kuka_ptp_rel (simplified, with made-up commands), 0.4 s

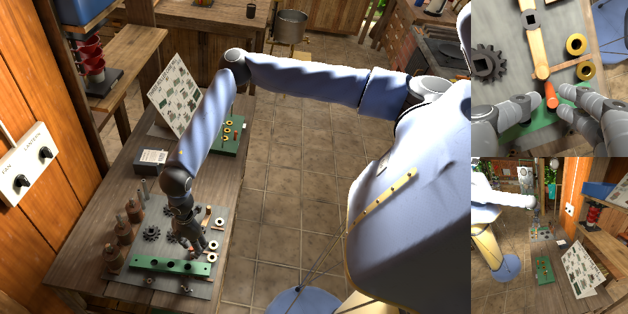R joints 86 11 -110 98 -69 -2 11, 637 102 90, -9 2 -100, -97 24 9, 21, tips 0 -23 176, 15 21 178, -15 21 178. Torso joints 901. Base. Camera 396 560 1116, 16 -67 -73, -95 -31 7

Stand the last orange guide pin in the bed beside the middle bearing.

PTP_REL {A1 -1.25, A2 -0.14, A3 -0.65, A4 -0.93, A5 0.95, A6 -1.20, A7 -0.82}
